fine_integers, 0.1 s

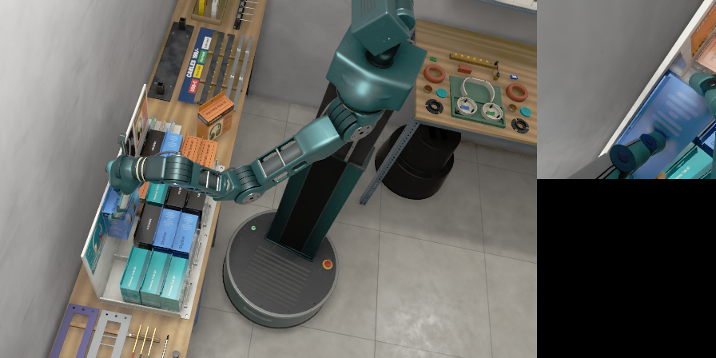R 481 -491 374, 15 -51 -85, -23 81 -53, 111, tips 0 35 135, 68 39 153, -68 39 152. Base. Camera 990 2 1594, -52 -9 -85, -41 90 15
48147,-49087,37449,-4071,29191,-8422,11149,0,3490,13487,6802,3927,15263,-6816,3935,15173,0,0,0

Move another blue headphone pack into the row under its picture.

46316,-49565,36376,-4063,29231,-8389,9694,0,3536,13487,5990,3478,15489,-5974,3469,15377,3,0,2
